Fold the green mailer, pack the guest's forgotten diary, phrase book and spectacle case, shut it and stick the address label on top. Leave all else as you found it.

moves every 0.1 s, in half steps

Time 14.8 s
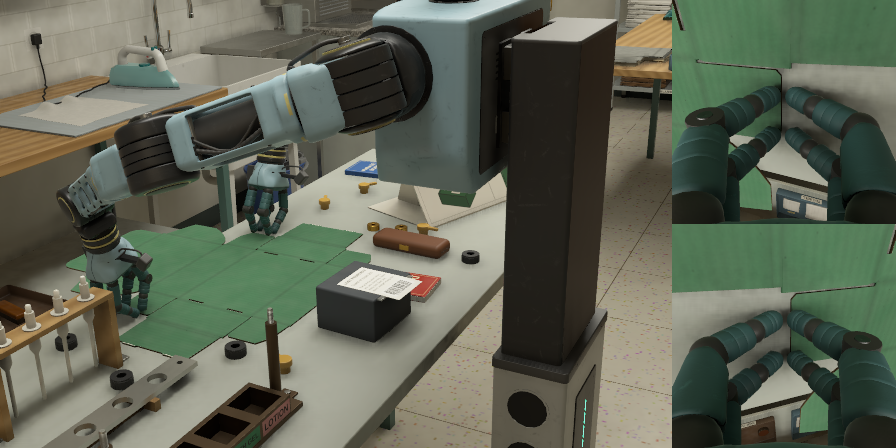C521 R455656670486596477452473417003t519491630i519510631m481510631r481491631e530572661 L404656584514596524451528417003t518509630i519490631m481490631r481509630e439570516

R492498481 L512498514t500504502
R492498481t500497502 L512498516
R494500483t500498501r500498501 L512500514
R496500487 L511500511
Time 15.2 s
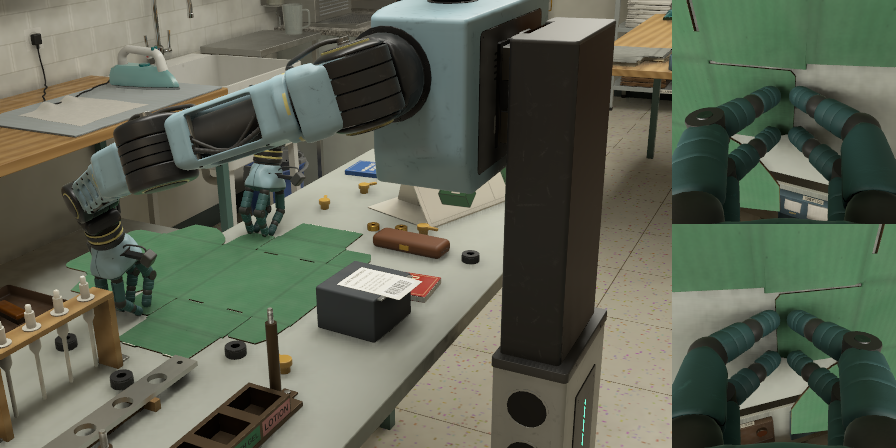C521 R453655667486596477452473417005t519489631i519510631m481510631r481489631e529572661 L405655586514596524451528417006t518512632i519490631m481490631r481512632e439570516

R497498490r500501500 L507498505
R499492492 L506494503r500499500
R499484492500500498500 L506486503500498500500t500499500
R497474492502500498500t500501500r500502499 L507474505498498502500t500498499r500497499
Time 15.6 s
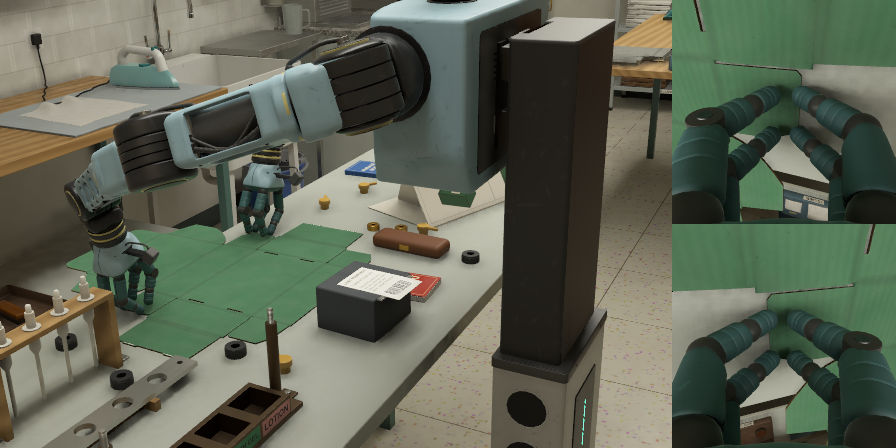C521 R453654666486596477452473417006t519488632i519510631m481510631r481488632e529572661 L406654587514596524451527417007t518513632i519490631m481490631r481513632e438569516

R496462487504500497500t500502500 L509462509496500503500t500497499
R494452481508500497500e495472507 L512452514493500505500r500496499
R489448472511500495500t500504499r500504499e487466504 L519448525491500507500t500496498r500495498
R481446461511500493500t500505498r500505498 L524446535489500507500t500495498
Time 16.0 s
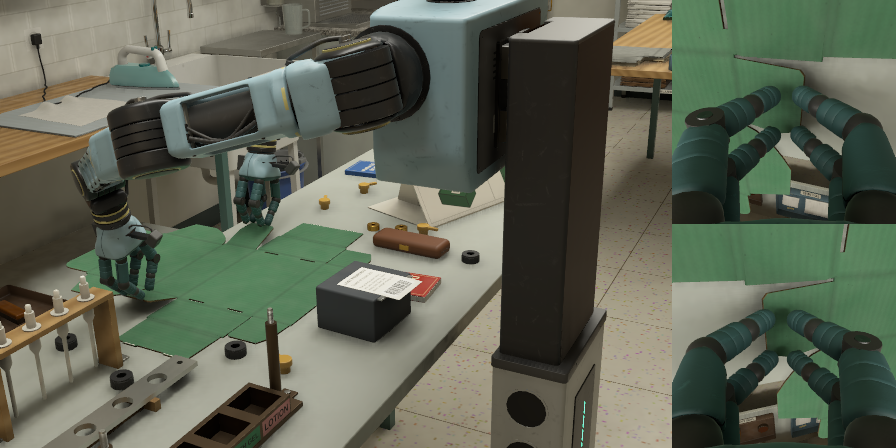C521 R452647665489598481451478416009t519485633i519510631m481510631r481489632e530567663 L407647589511597520451522416008t518514632i519490631m481490631r481513632e437564516

R472450450509500495500t500507497r500502499 L530450548489500505500t500494498r500494498
R465456439t500509497 L537458557r500493497
R462472433493500505500t500511496r500499500 L542474566507500495500t500493498r500493497
R459492426480500512500t499512496 L543492572520500488500t501492498r500493497
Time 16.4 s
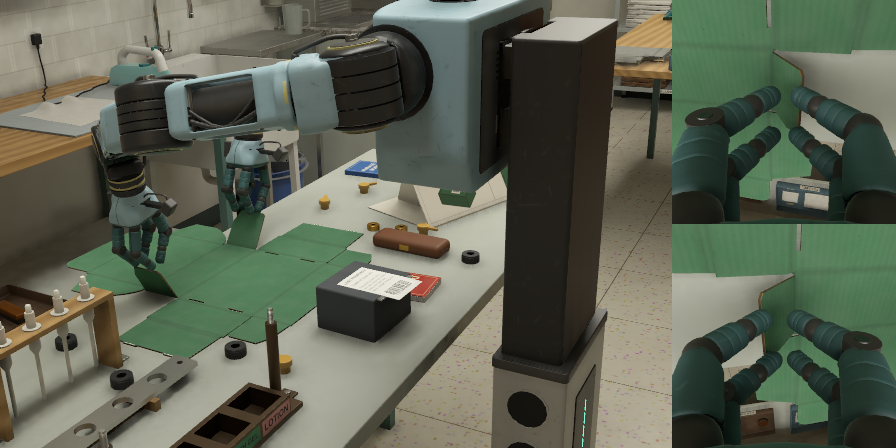C521 R447638656491598485451483415008t519486632i519510631m481510631r481491631e525563662 L412638597508598516451518415005t518511631i519490631m481490631r481510631e438559523

R459518428468500518500t500510497 L542518570533500480500t501497499i500502499m500502499r500497498
R462540433461502521500r500496502 L538538563537500478500t500501500i500507497m500507497r500497499
R469554444465502520500t500499502r500492504 L533554555535500480500t500502501i500510496m500510496r500497500
R474566452476502515500t500496502r500489505 L529566546524500487500t500504502i500508497m500507497r500500502
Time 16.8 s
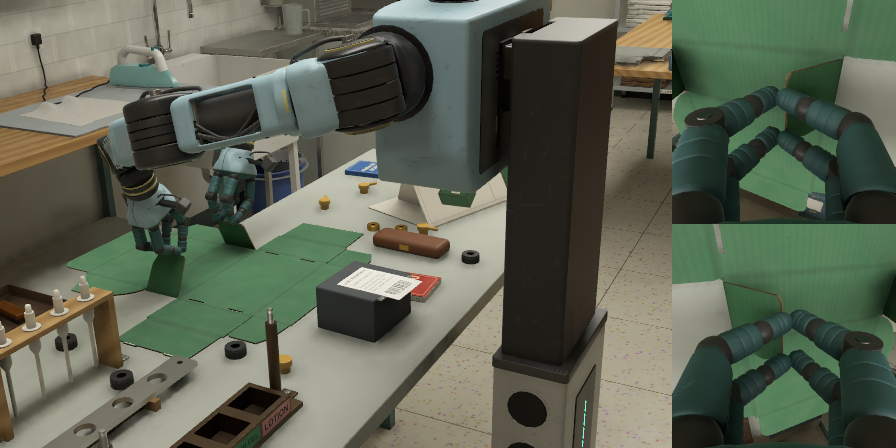C521 R440641644480592466454461420000t519499627i519512632m481512632r481499627e524569659 L419641609520592534454539420000t519501627i519490631m481490631r481502626e440566525

R482570466487500508500t500493503r500487506 L522572535513500492500t500505503i500507498r500502502
R485562472t500493503r500493503 L519562527m500506498r500502501
R494542481t500495502r500497501 L514540514504500500500t500504502i500498500m500499500r500506502
Lt500504502i500497501m500498501r500505502
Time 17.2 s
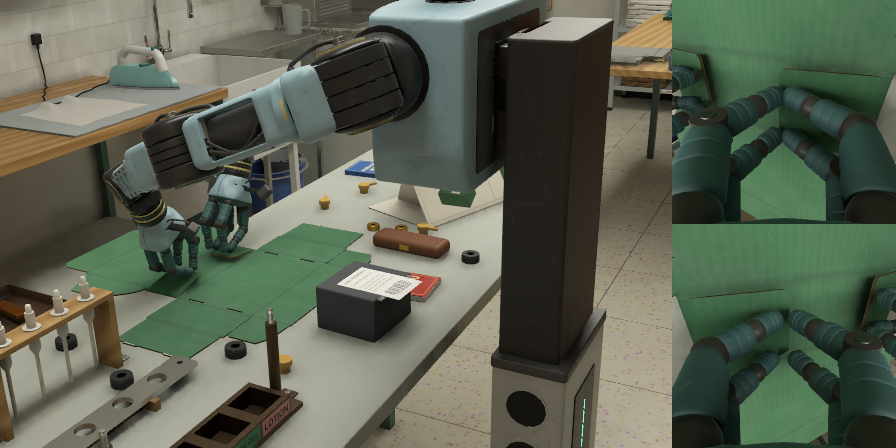C521 R436652639477589461455454423003t519491631i519511632m481511632r481490631e521576653 L422652615523589539455545423000t519507630i519493630m481492630r481506629e445574531

R505488493502500500500e496490501 L504486499
R504464497502500498500r500498501e502476514 L501462494498500502500
R504428502r500498501e510460530 L499428492t500502501
R510406503504500499500e515450538 L501406488496500501500
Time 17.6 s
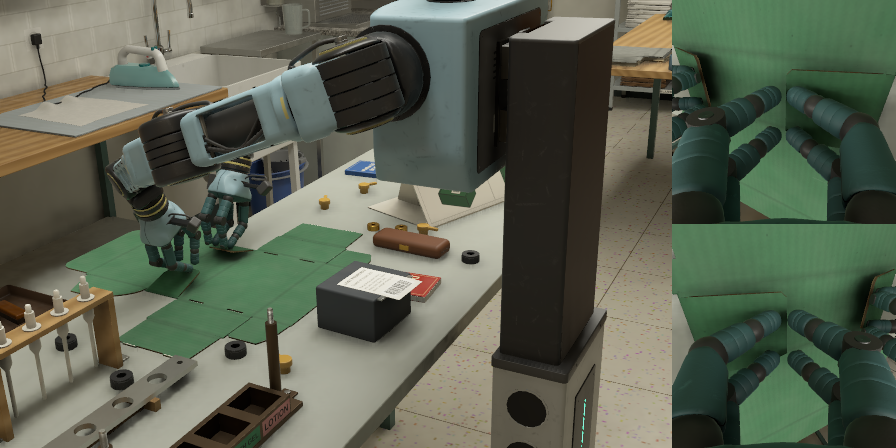C521 R436648639477590462455456423004t519490631i519511632m481511632r481488632e522573655 L422648615522590538455544423004t519510631i519490631m481490631r481510631e443571529

R520404499504500497500e526452537 L512404481496500503500
R536418488506500497500r500501500e532456538 L528420473494500503500
R562456473507500495500r500502499 L554456458494500503500
R584492458509500493500 L577492445491500505500
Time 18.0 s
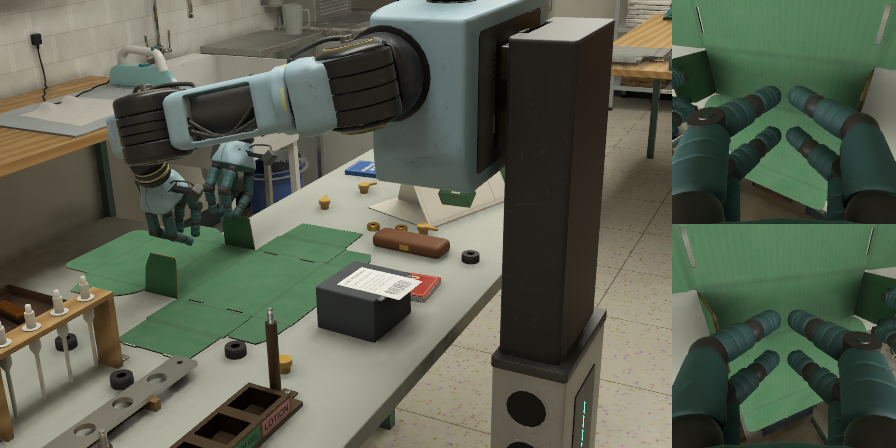C521 R442634638479591465454459421004t519490631i519511632m481511632r481489632e528565663 L426634611520591536454541421004t519510631i519490631m481490631r481510631e437562520

R601522446509500493500 L596524437489500505500e486476448
R608540441511500493500 L605542434487502504500e492488465
R606558441511498493500 L603560436487502504500e497498477
R600572444509498491500 L596570441487502504500
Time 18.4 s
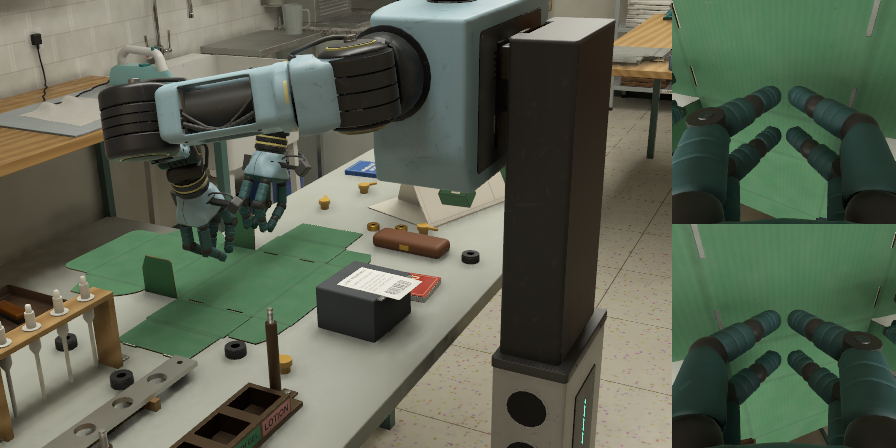C521 R459639629482594472453467419004t519490631i519511632m481511632r481490631e539564668 L442640600516594530453534419004t519510631i519490631m481490631r481510631e435559512

R585576450507498493500 L585576450489500505500
R569572460507500495500 L570572458492500503500
R550558470504500497500 L552558468
R533542480 L533542480496500501500
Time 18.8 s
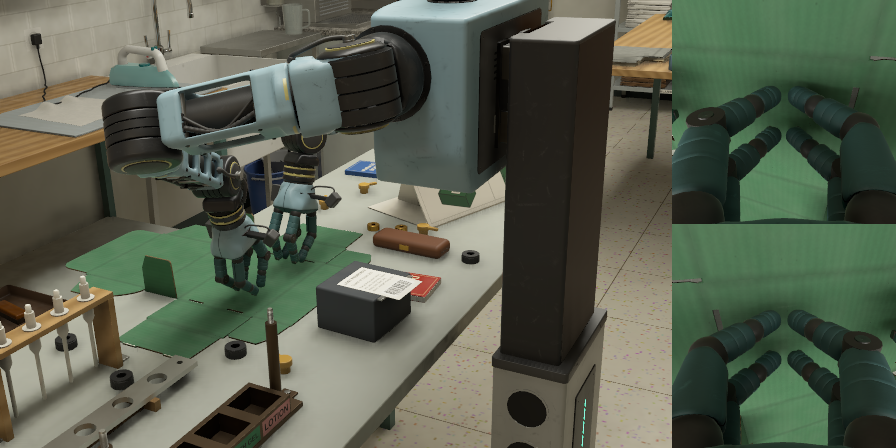C521 R472652621485596476452472417004t519490631i519511632m481511632r481490631e542568668 L455652592514596525452529417004t519510631i519490631m481490631r481510631e436562512

R515526490 L513526490
R502514498 L500514498
R485506508 L485506508
R470506516 L472506517
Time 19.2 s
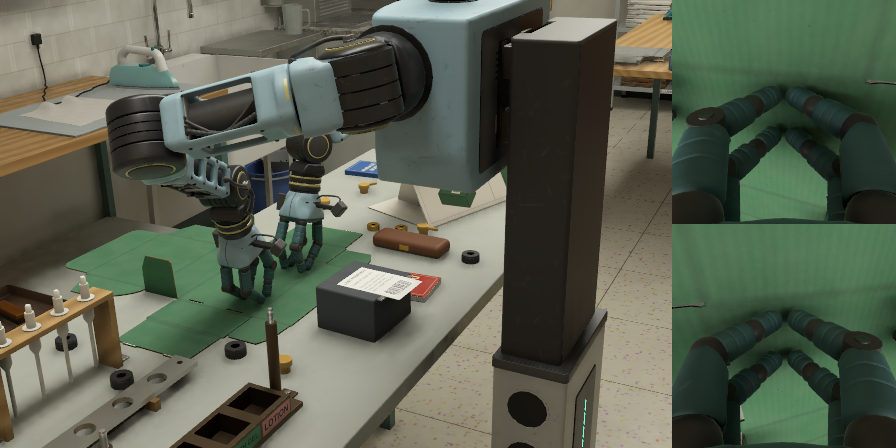C521 R474655620486596476452472417003t519491630i519511632m481511632r481491630e542570668 L457655591514596524452527417003t519509631i519490631m481490631r481509631e436564513

R457504525t500498501r500499501 L459506525
R452504528r500498501 L452504526r500502501
R457502525t500496502r500497502 L455504525
R469500520r500496502e479494493 L464500516502500500500t500504502r500504502
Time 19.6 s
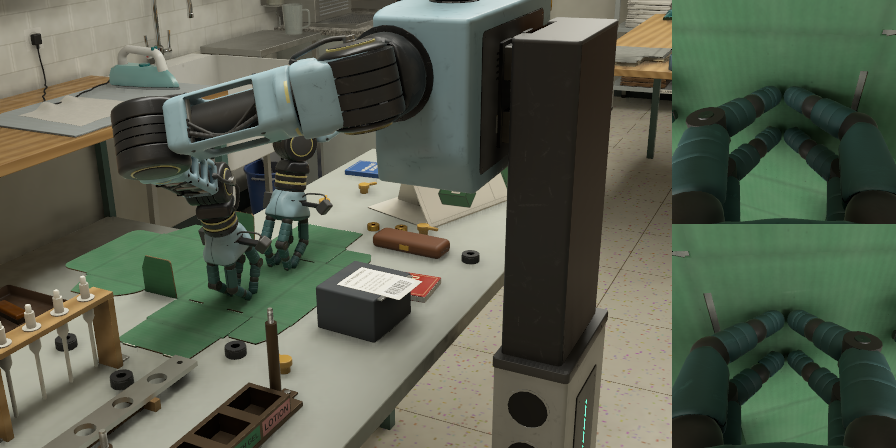C521 R466655625486596476452472417002t519493630i519511632m481511632r481492630e538570666 L449655595514596523452527417001t519508630i519490631m481490631r481508630e437565516

R490494519502500500500t499495502e494490501 L478494499
R511486522t499495502r500495502 L486486480t499505502
R540482535 L491482446r500504501
R568480549r500499500 L492480416t500502500r500501500e487470424
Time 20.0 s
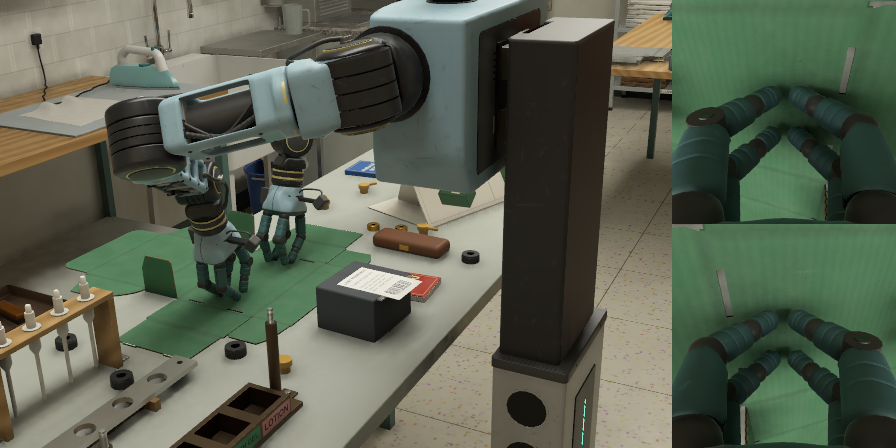C521 R467654629486596476452473417006t518488632i519511632m481511632r481488632e540568668 L446654593514596524452528417006t518512632i519490631m481490631r481511632e436564512

R593486562t500501499r500501499 L492486388t500499499r500499499
R606492572t500502499r500502499 L492494372
R611498576 L489500364
R606500574 L488502370t500499500
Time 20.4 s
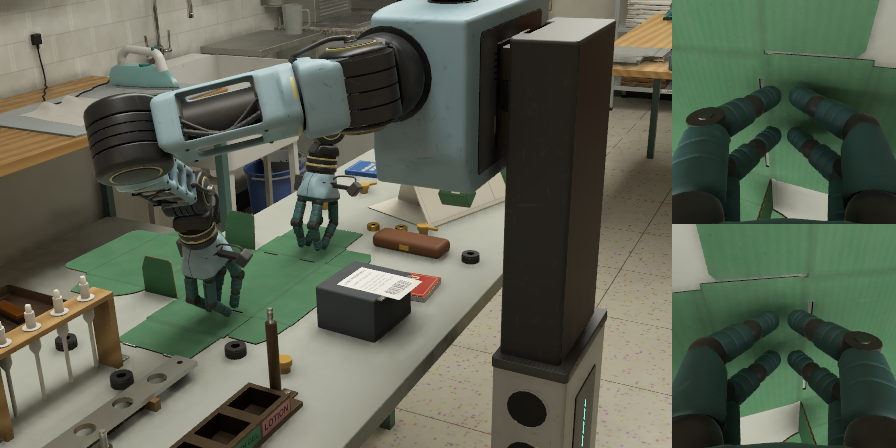C521 R484652641486596476452472417005t518489631i519511632m481511632r481489631e558564673 L444652573513596525452528417005t518511631i519490631m481490631r481511631e436559493

R574500552 L491502408
L496500453
hold
hold
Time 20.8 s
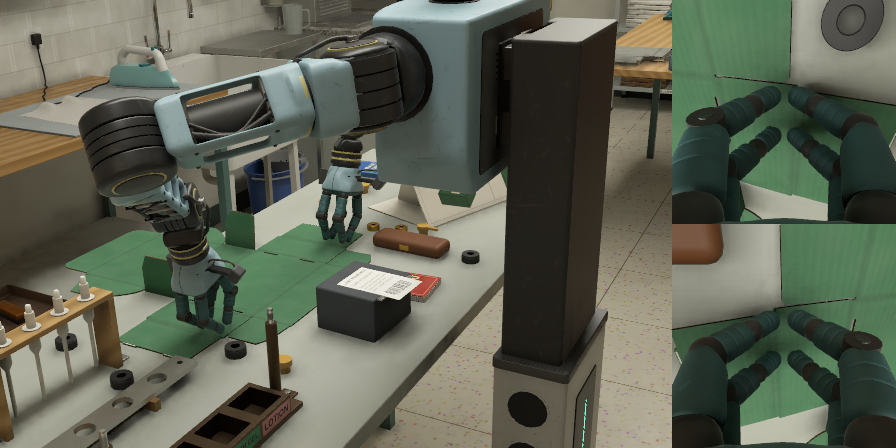C521 R493652647486596476452472417005t518489631i519511632m481511632r481490631e567562673 L443652561514596525452528417004t518510631i519490631m481490631r481510631e438558483

R500500500
hold
L502498496
R510500499503500510500 L505500489507500507500
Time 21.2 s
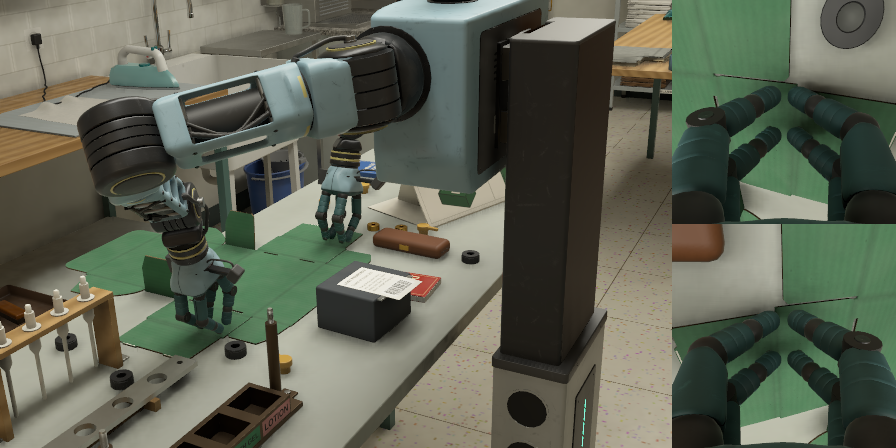C521 R493652647486596476452472417005t518489631i519511632m481511632r481490631e567562673 L443652561514596524452528417004t518510631i519490631m481490631r481510631e438558483

R522502501505498527500 L515502476520500517500
R528506499506496535500 L520504470526500521500
R525510497504496529500 L521508474522500517500
R514514498502498516500 L514512486513500510500e518518472
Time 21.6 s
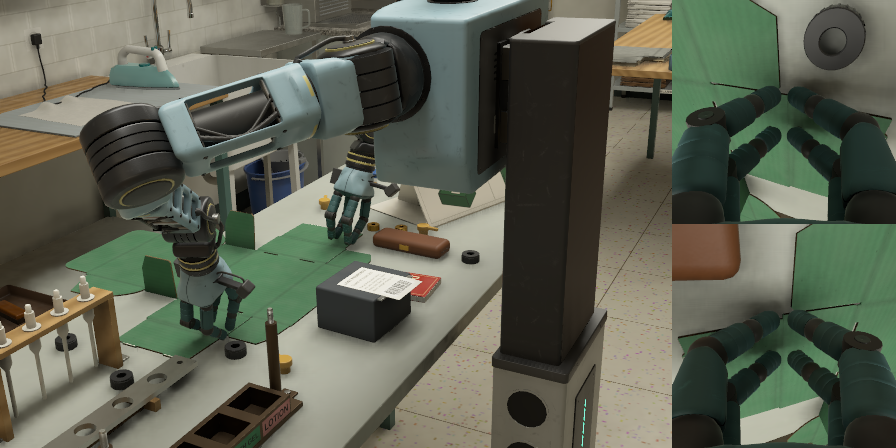C521 R496653648471593478458467415005t518489631i519511632m481511632r481490631e576561672 L445653558504593535449533421004t518510631i519490631m481490631r481510631e442559474

R506516501 L503516494
R496512503 L494514501
R489506505 L489508505
R483504508 L487504508
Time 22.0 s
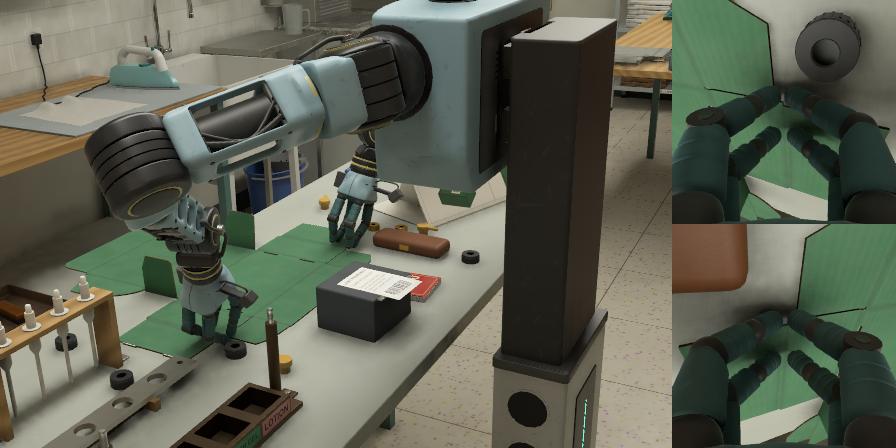C521 R496655648469593478459466415002t518492630i519511632m481511632r481490631e576561672 L445655557503593538448534421001t518508630i519490631m481490631r481510631e443561473

R476502513 L478502513t500503501
R468502518 L469502518
R461502521t501496502 L461502521t500504502
R457502523e463504503 L459502523t500505502
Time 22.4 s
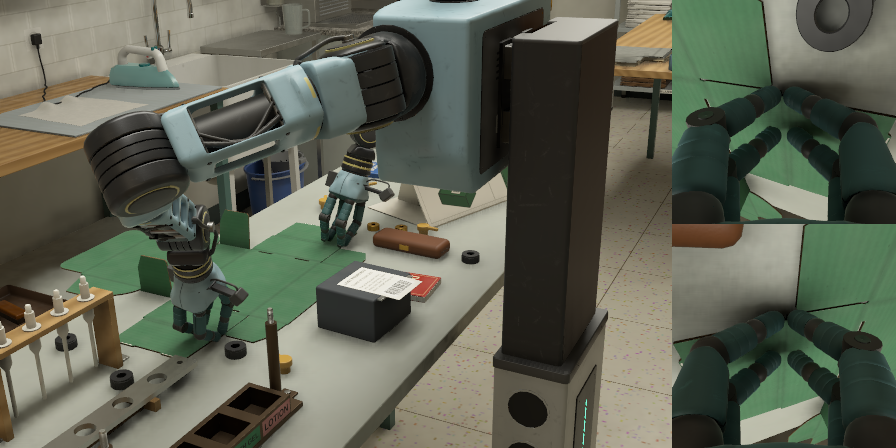C521 R491655651469593478459466415002t519493630i519511632m481511632r481490631e572562672 L440655560503593538448534421001t519507630i519490631m481490631r481510631e441561476

R457502525t500495502 L459502523t500506502
R463500522t500494503 L463500520
R474496515t499493503 L472496515t500507503
R492490503500500498500 L491490505498500500500
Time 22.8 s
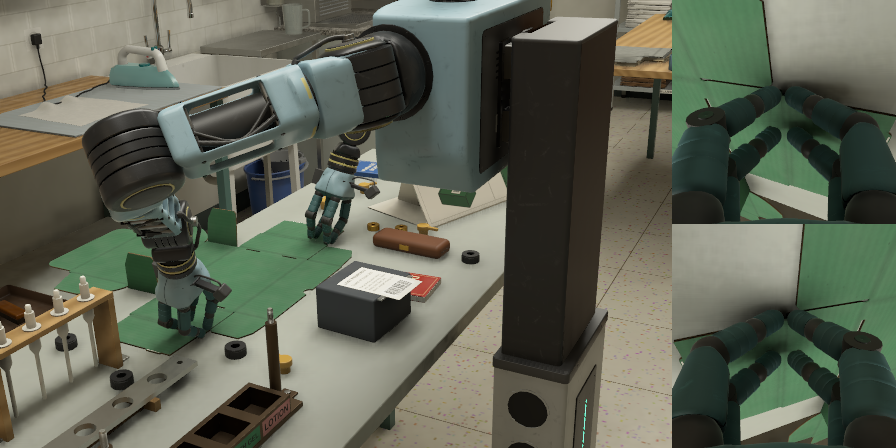C521 R485655654469593478459466415003t519492631i519511632m481511632r481490631e567563673 L434655563503593537448534421003t519509630i519490631m481490631r481510631e440561480

R511482489501502492500 L513482496494500497500
R532482474498502484500t499495501 L536482486487500490500t499505502
R550486456496502471500t500500499 L559486479476500481500t499500500e492488515
R550494456496502469500t500503499 L559494479474500481500t500497499e489488521
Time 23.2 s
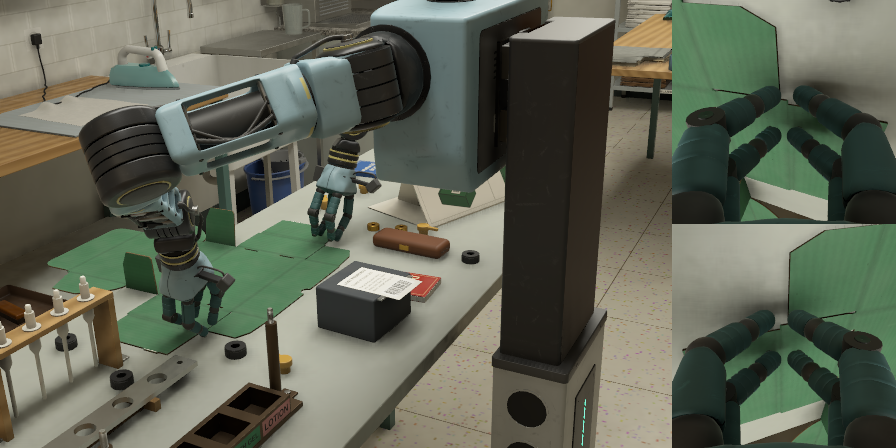C521 R489652651477595477455469416009t518486632i519511632m481511632r481490631e568562673 L438652562508595531450531419008t518514633i519490631m481490631r481510631e440560480

R534498472t500504499 L540498485t500496498
R514500488499500490500 L517500494493500493500
hold
hold
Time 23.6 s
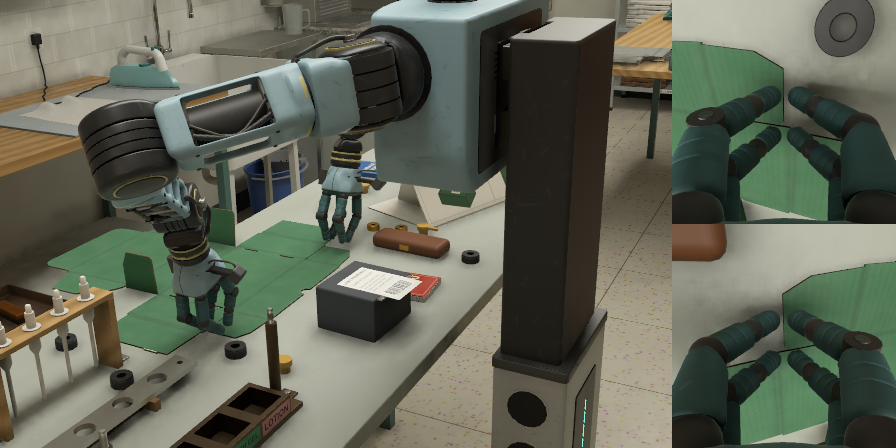C521 R493652648486596477452473417005t518490632i519511632m481511632r481490631e567562673 L443652560514596524452527417004t518510631i519490631m481490631r481510631e439559482

R502498498
R502504498 L504504499
R502514496500498500500 L510514499500498500500
R499520494 L514518502
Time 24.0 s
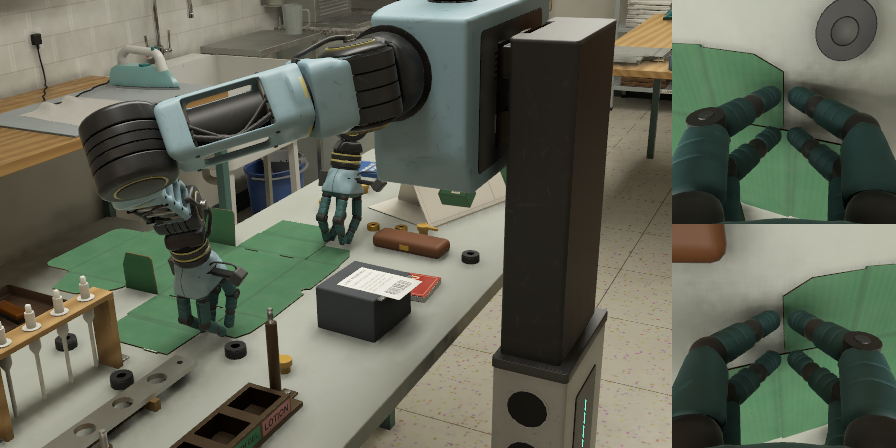C521 R493654647486596476453473416005t518490632i519511632m481511632r481490631e567562673 L444654560514596524452528417004t518510631i519490631m481490631r481510631e439559482

R497518490 L513516506
R494510487 L511510509
R494504483 L511506511
R494500485 L509502511
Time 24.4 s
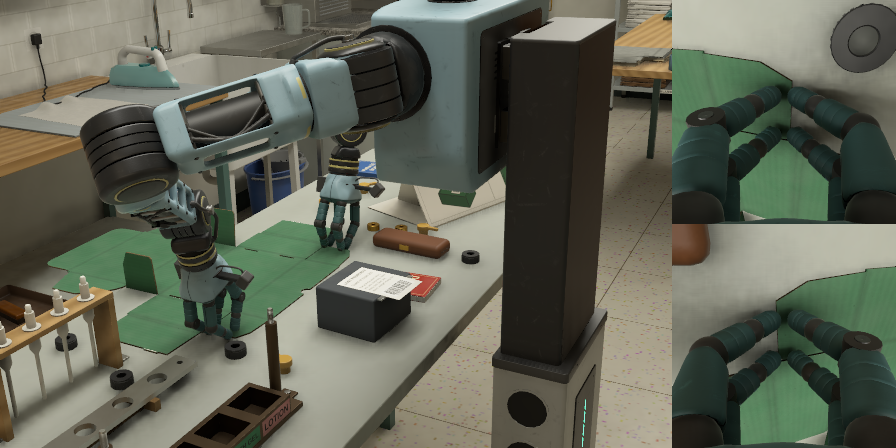C521 R492655645486596476453473416004t518490631i519511632m481511632r481490631e565563673 L446655562514596524453528416004t518510631i519490631m481490631r481510631e438561484

R496500487 L507500509
R497498492 L505496507
R499494496 L505492505
R504490502t501501499 L507490509t500499500
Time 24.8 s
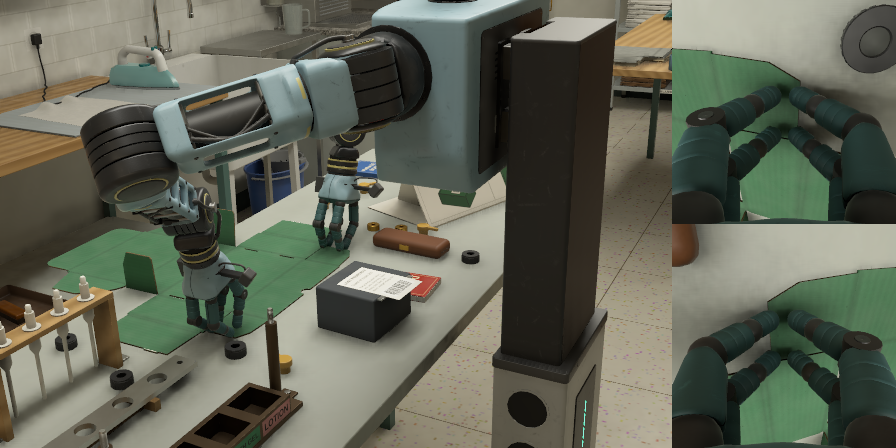C521 R492655644486596477453473416006t518489632i519511632m481511632r481489631e564563673 L447655563514596524453527416005t518511631i519490631m481490631r481512631e438561485

R510488513 L510488517r500498500
R519488525t501502499 L516490530t501498500
R526494535 L523494541r500497500
R529498544 L526496548t500497499
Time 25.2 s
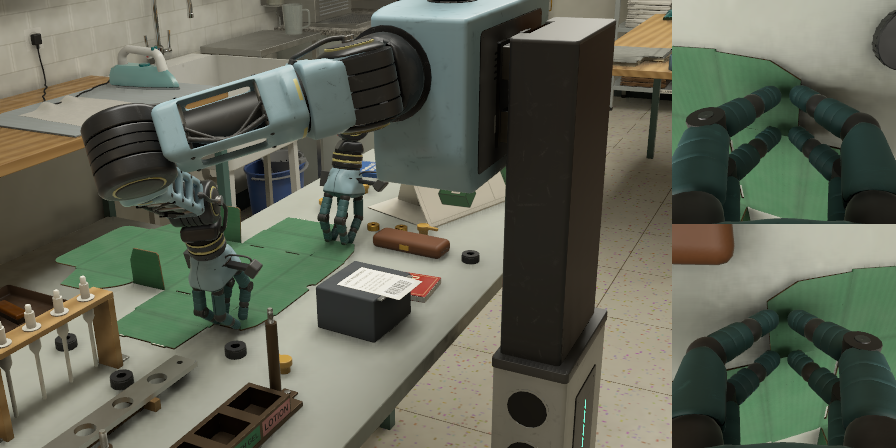C521 R495653649486596477453473416006t519489631i519511632m481511632r481489631e568562673 L449653568514596524453527416006t519512632i519490631m481490631r481512632e437561489

R531500546498502500500t500503499r500502499 L528498550500502500500
R527496544500502500500 L528496548t500496499r500496499e493506554
R524490535 L525492543500502502500t500496499
R516480520504502499500 L522482535498500502500
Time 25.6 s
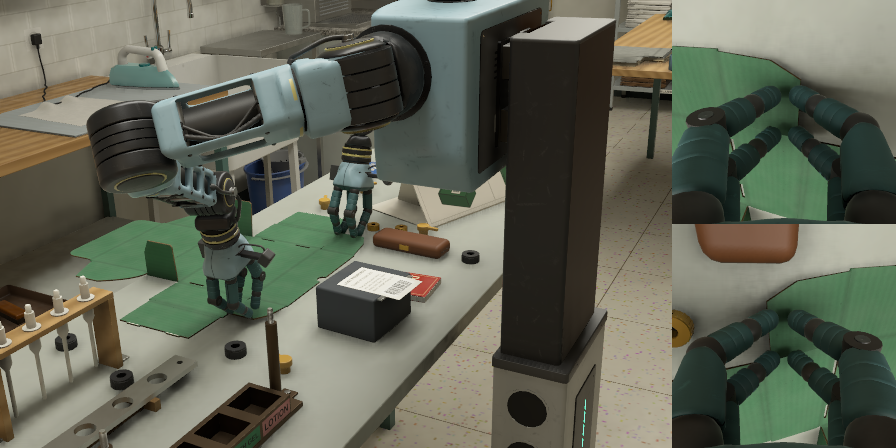C521 R499653657486596477452473417006t519488631i519511632m481511632r481489631e573560673 L453653576513597522452526416005t519511632i519490631m481490631r481512632e436562497

R505468505506502497500t499504499r500503500 L517470528496500503500t500496498r500495498
R494458485509500495500r500503499 L517458526493500505500
R484450470511500493500t499505498r500504499e485488504 L518450531491500507500
R475450455511500493500t500506498e469486506 L525448539489500507500t500495498r500494497
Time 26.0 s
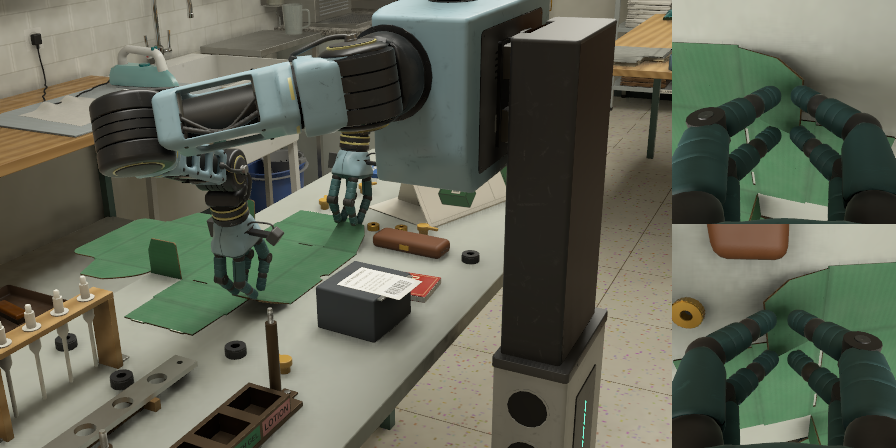C521 R499646656489598482451479415007t518487632i519511632m481511632r481488632e574558673 L455646580510598518451521415006t519513632i519490631m481490631r481513632e435560503

R469454444509500495500t500507497r500506498e463494505 L532452550491500505500t500493497
R464466435500500500500t500508497e463502503 L537464561500500500500r500492497
R461482429487500506500t500509497r500507498e468508502 L542482568513500492500r500492497
R459504426474500515500 L542504570526500485500t500495499
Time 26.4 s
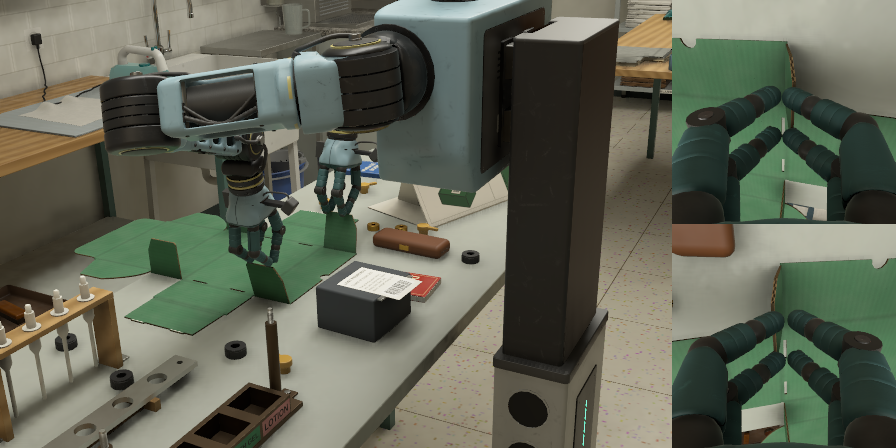C521 R493638645489598483451480415000t519495628i519511632m481511632r481496629e568557674 L462638591510598518451521415000t519504628i519490631m481490631r481505628e435557512

R460526431463500520500t500500501i500495498m500495498r500501500 L540526565535500478500
R464542437463500522500t500498502i500490496m500490496r500501500 L535544559537500478500t500504503r500502502
R468558446469502518500t500495502i500491496m500491496r500498501 L532558550531500482500t500507504r500506503e513554508
R475568457480502512500t500494503i500493497m500493497r500496502 L525568539520500488500t500510505i500502499r500509505
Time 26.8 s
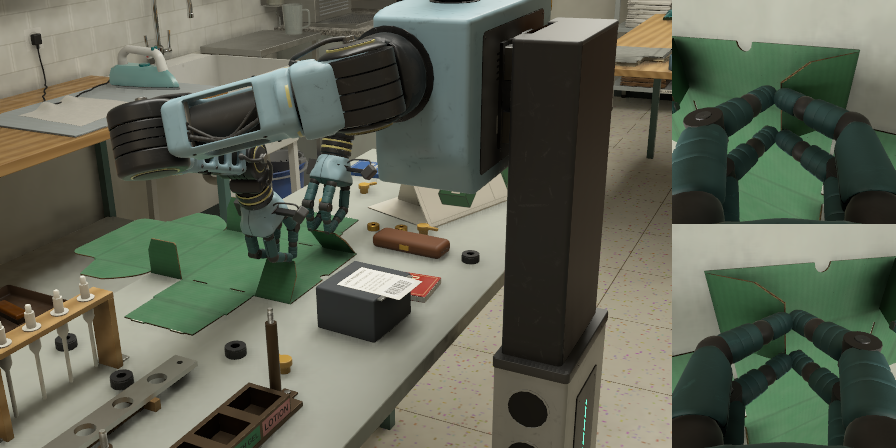C521 R486644634479591464454458421000t519496628i519509631m481510631r481498628e565561673 L468644602521591536455542421000t519504629i519488632m481488632r481503628e437565514

R482570469489500507500t500493503i500495498m500495498r500495502 L518572531t500511505r500510505
R489554476i500495499m500495499r500498502 L514556520t500507502
R496534483t500497501i500499500m500499500r500498501 L511536509
R501506490t500497502i500503501m500502501r500496502 L506506499t500503501r500501500
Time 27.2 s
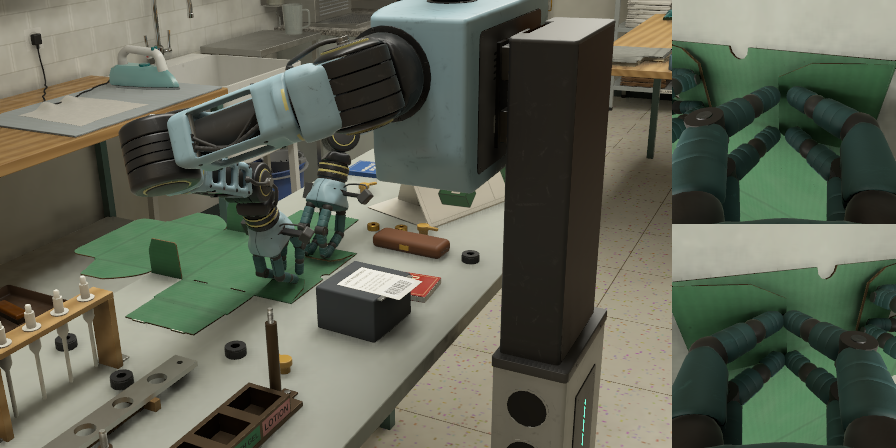C521 R484653631477589461456455423000t519492630i519507631m481508631r481493630e561566672 L470653606522589539455545423004t519510631i519489631m481489631r481509631e439571518

R502476498502502500500 L501480494
R501446504504502499500r500497501 L497448494498500502500t500504502
R503416508504500499500t500498501m500501500 L491416491496500501500e483452488
R502398516509500495500 L483398488491500505500t500501500e481436488
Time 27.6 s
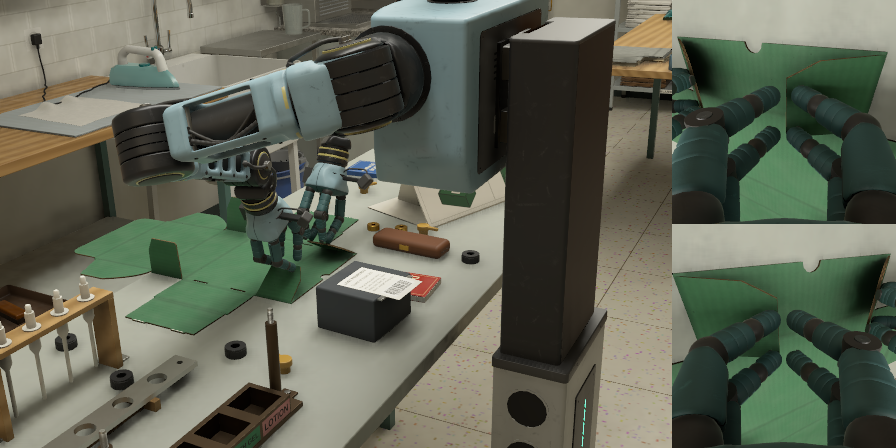C521 R484643632478590463455456422004t519490631i519510631m481510631r481490631e563563673 L469643605522590537455543422008t519513633i519489631m481490631r481510631e438567516

R500390530515500490500 L472392480485500508500t500499500e484430496
R498410532517500490500t500501500 L470410482483500510500t500497499
R497446522 L477446487t500497499
R499478508
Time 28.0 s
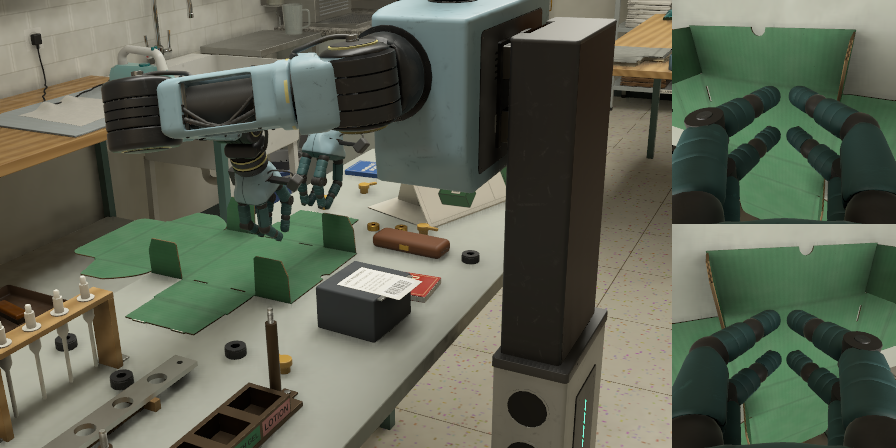C521 R484630637482594470453465419004t519490632i519510631m481510631r481490631e565557674 L465630603517594530453535419005t519511632i519489631m481490631r481510631e436557515

hold
R500498498500500498500
hold
hold
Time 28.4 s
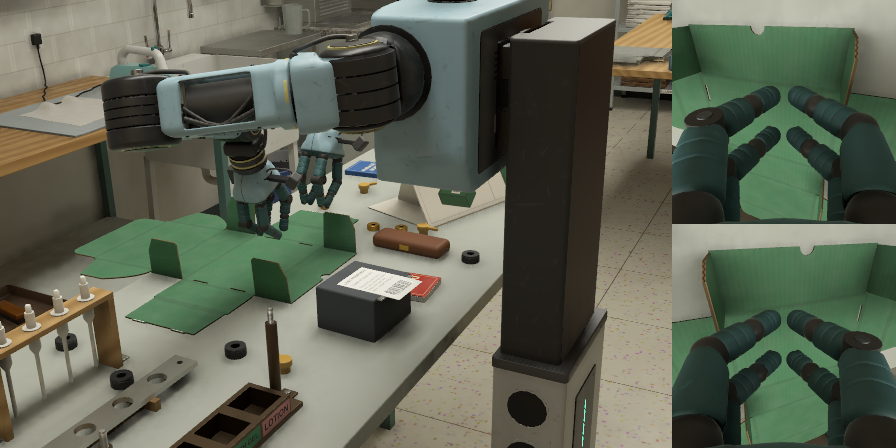C521 R484629637483594470453466419004t519490632i519510631m481510631r481490631e565557674 L465630603517594530453534419005t519510631i519489631m481490631r481510631e436557516

hold
hold
hold
L500500496
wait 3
R501500510504498499500t500495500i500505500m500505500r500495500 L457500509499500506500t500505500i500495500m500495500r500506500
R503502523506498497500t500490500i500510500m500510500r500490500 L415502520499500512500t500510500i500490500m500490500r500510500
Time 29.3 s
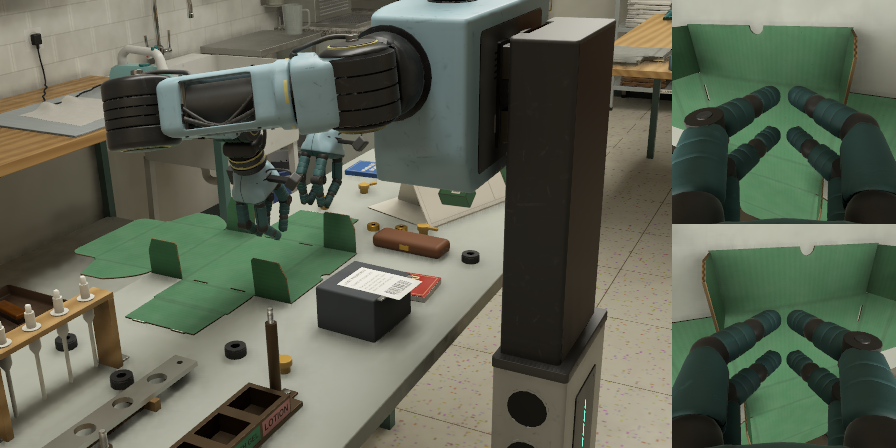C521 R484629637483594471453466419005t519490632i519511631m481510631r481489631e565557674 L463630603517594529453534419006t519511631i519489631m481489631r481511631e436557515

R506504533509498495500 L382502528498498516500i500491500
R506504535509500495500m500507500 L375502529498498516500
R508504535509500495500 L373500531498498516500
R508504535509500495500e496490501 L373500531498498516500
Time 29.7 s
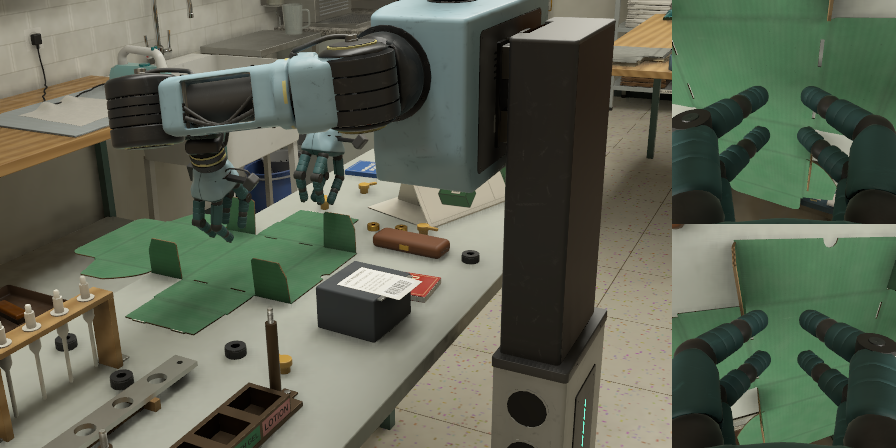C521 R485630644486596475452471417023t519481632i519519631m481519631r481481631e565557674 L442630608508596528451528418024t519520631i519480631m481480631r481520631e436557519

R508504535509498495500 L373500531498498518500
R508504533509498495500 L375502529498496518500
R506510529509498495500 L390508527498496516500
R505518523508500497500 L410518523498498514500
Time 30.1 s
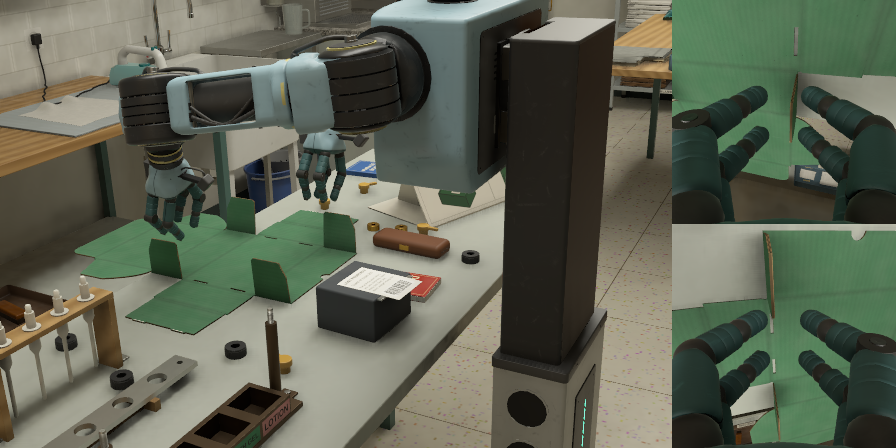C521 R486632650489597480452477415023t519480632i519520631m481520631r481480631e565555674 L420631614500597526450522417024t519520631i519480631m481480631r481520631e439558527

R501534510 L443532517
R498544500 L474544511
R499550492 L495550505
R499546492 L504548502
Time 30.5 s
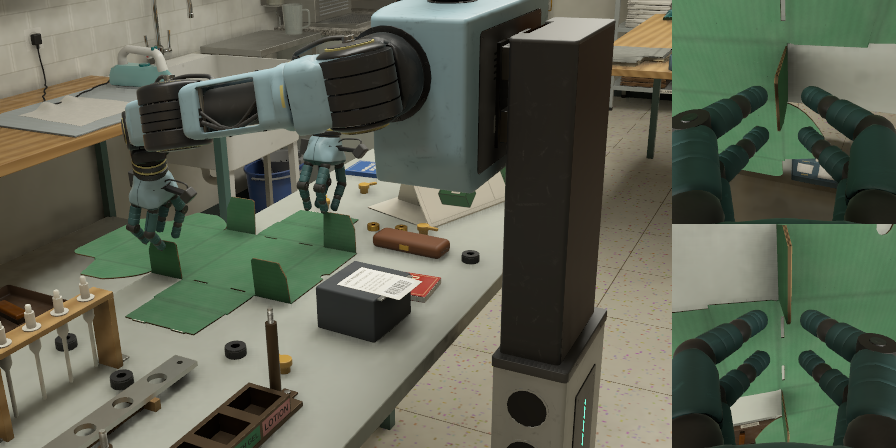C521 R486639652490598482452479415023t519480632i519520631m481520631r481480631e563557674 L413638617496597526449520416024t519520631i519480631m481480631r481520631e443563534

R499532492 L504532500
hold
hold
L502500496
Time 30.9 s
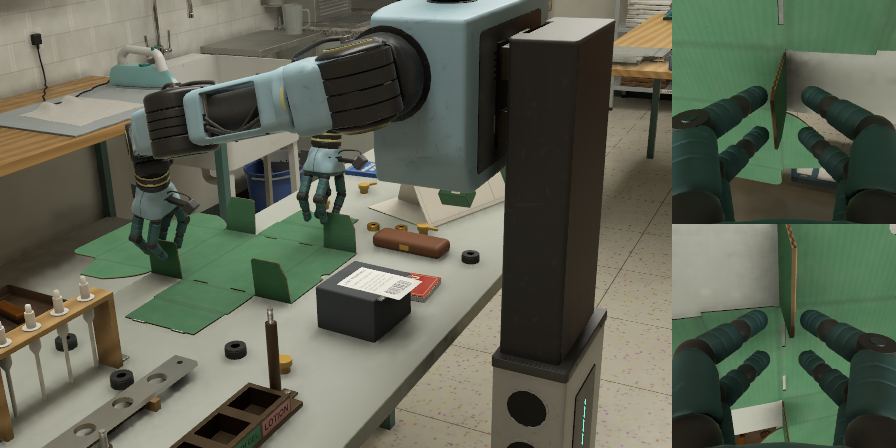C521 R485643651490598482452479415023t519480632i519520631m481520631r481480631e561559674 L413642618496597526449520416024t519520631i519480631m481480631r481520631e444565536

hold
hold
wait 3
L502496496
hold
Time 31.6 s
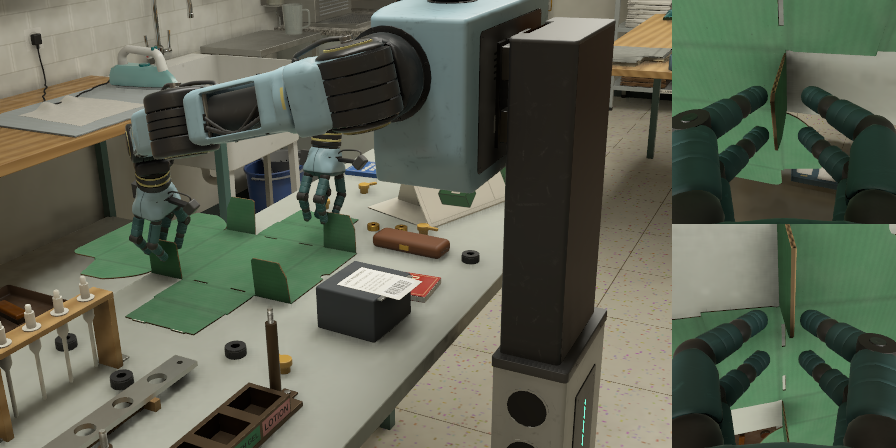C521 R485643651490598482452479415023t519480632i519520631m481520631r481480631e561559674 L413642618496597526449520416024t519520631i519480631m481480631r481520631e444565536

hold
L500498496
hold
Rt500506500i500495500m500495500r500506500 Lt500494500i500505500m500506500r500495500
hold
Rt500506500i500495500m500495500 Lt500494500i500505500m500506500r500495500
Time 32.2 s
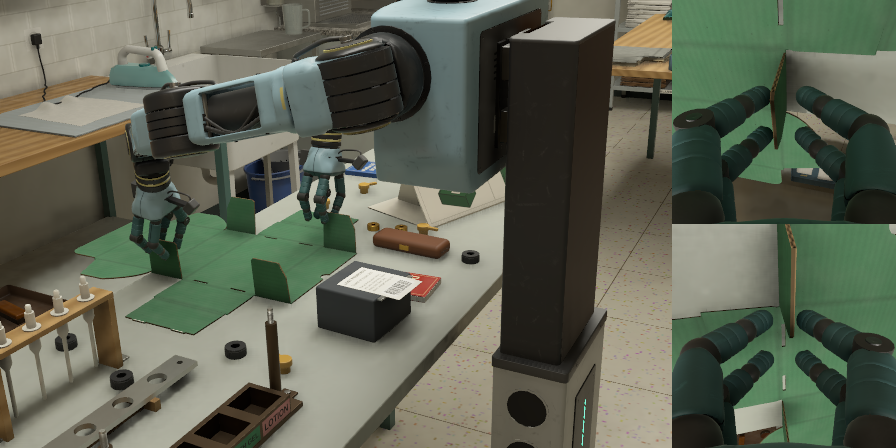C521 R485643651490598482452479415015t519485632i519516631m481516631r481484631e561559674 L413642617496597526449520416016t519515632i519484631m481484631r481516631e444565535

Rt500506500i500494500m500495500r500506500 Lt500494500i500505500m500506500r500495500
Rt500506500i500495500m500495500r500506500 Lt500494500i500505500m500506500r500495500
Rt500506500i500495500m500495500r500506500 Lt500494500i500505500m500506500r500495500
Rt500506500i500494500m500495500r500506500 Lt500494500i500505500m500506500r500495500
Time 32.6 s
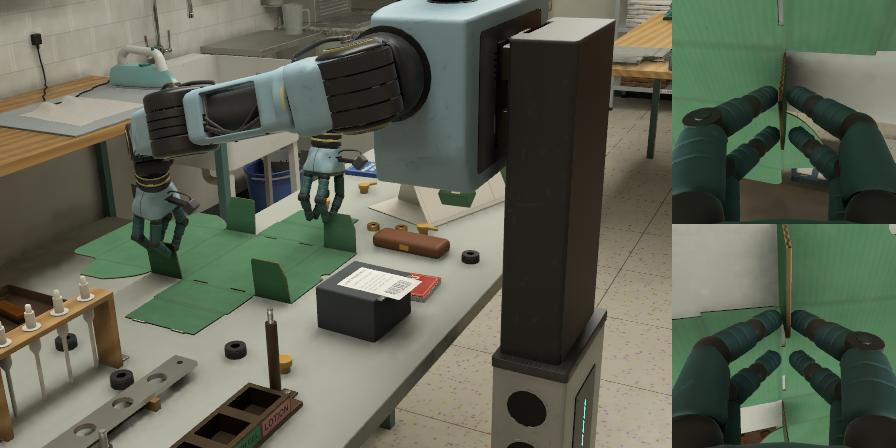C521 R485643651490598482452479415003t519492632i519511631m481511631r481490631e561559674 L413642617496597526449520416004t519509632i519489631m481490631r481511631e444565535

Ri500494500m500495500r500506500 Lt500494500i500505500m500506500r500495500
Rt500502500i500497500m500495500 Li500505500r500495500
Rt500503499i500497499m500499500r500502500 Lt500498499i500501500m500502499
Rt500512494i500483492m500486493r500514492 Lt500489494i500515492m500517491r500486493
Rt500521487i500470481m500473482r500527481 Lt500480488i500528482m500530481r500473483
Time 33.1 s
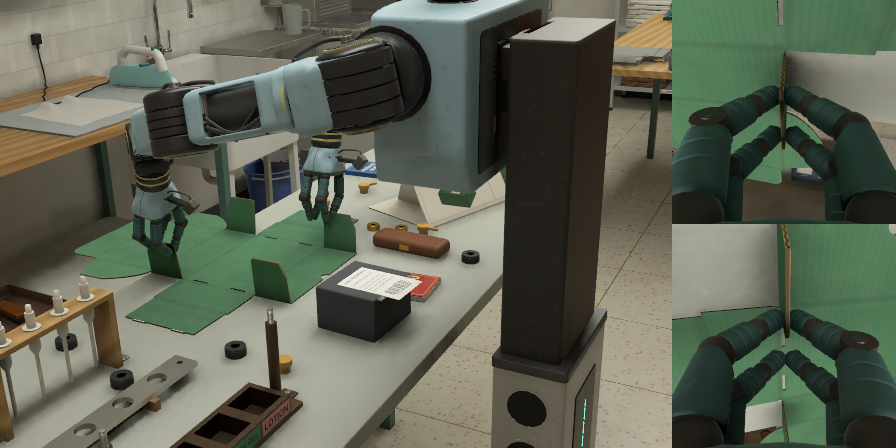C521 R485643651490598482452479415000t519494632i519509632m481508631r481495631e561559674 L413642617496597526449520416000t519506632i519491632m481492632r481507632e444565535

Rt500526482i500463472m500465473r500535472 Lt500474482i500536472m500538471r500465473
Rt500525483m500466474r500533474 Lt500475483i500535474m500536472r500467474
Rt500524484m500467475 Lt500476484m500536472r500467475
Rt500524485
R502498496
hold
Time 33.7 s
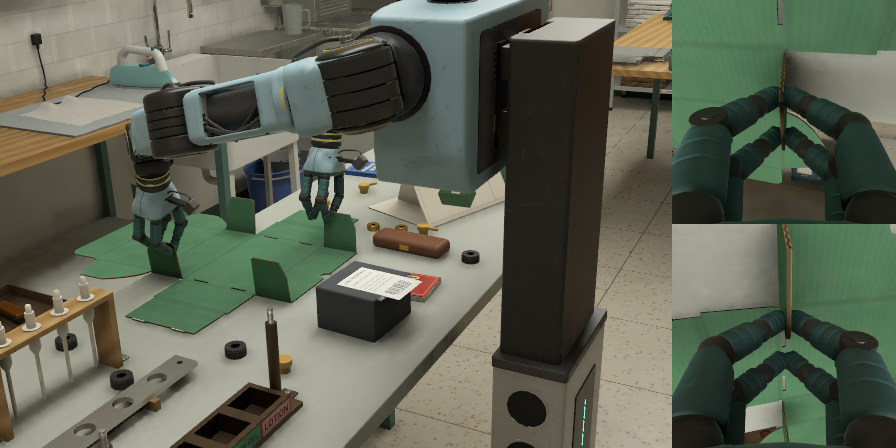C521 R486643651490598482452479415000t519496630i519508631m481506630r481497630e561559674 L413642617496597526449520416000t519505630i519493631m481494631r481506630e444565535

hold
hold
Lt500477487m500502497r500504499
Lm500494499r500506499
Lm500494499r500506499
